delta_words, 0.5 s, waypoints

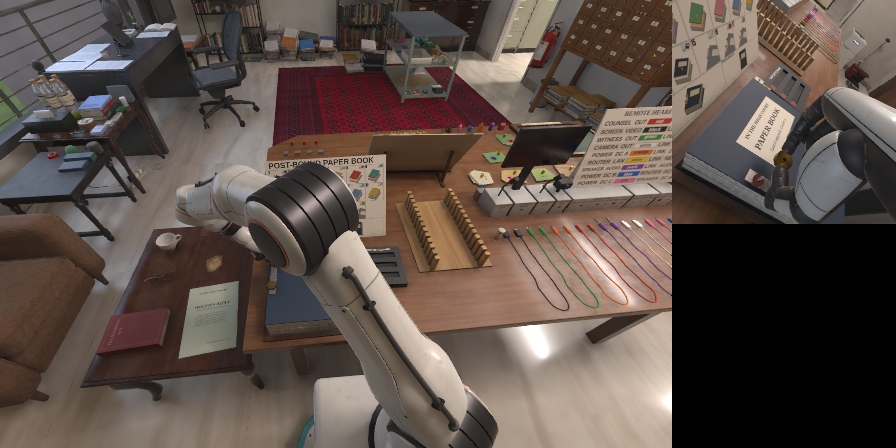R -173 679 488, 1 100 1, 99 -1 11, 8, tips 26 45 154, 25 85 156, 9 64 89, -14 61 79, -31 60 72. Base. Camera 802, 0 73 68, 100 0 0

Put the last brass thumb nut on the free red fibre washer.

R left 20 down 18 away 2 tipleft 1 close 8t501507497i501493497r500500501l501500500 B500500500
